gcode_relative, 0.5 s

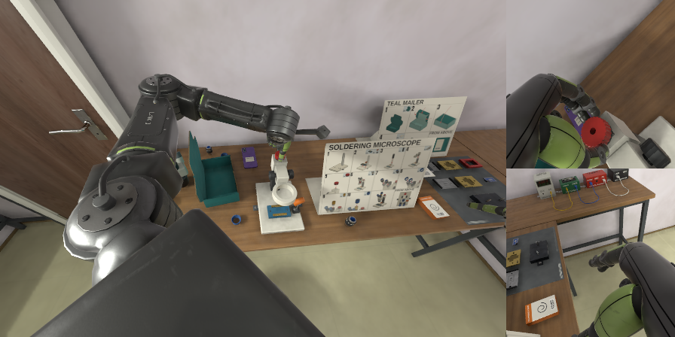R 634 -282 271, 66 17 -73, 25 -97 0, 96, tips 15 -11 123, 23 103 125, 7 105 125, -10 40 66, -21 39 59. L 467 273 238, 1 -1 -100, -81 -58 -1, 33, tips 15 -22 124, 24 -70 125, 6 -70 125, -10 -40 66, -21 -39 60. Base. Head 43 50. Camera 81 53 667, 48 44 -76, 68 -74 0

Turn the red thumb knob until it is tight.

T1 G91 G1 X-0.3 Y0.0 Z0.2
T2 G91 G1 X-0.4 Y-0.3 Z0.2 A-0.3 B0.1 C-1.9 S15.0
T2 M100 (thumb) 1.6 -15.6 -4.0
T2 M100 (index) -0.9 8.2 -2.1
T2 M100 (middle) 0.2 7.6 -3.3
T2 M100 (ring) 0.1 0.3 -2.4
T2 M100 (little) 0.2 0.0 -2.7
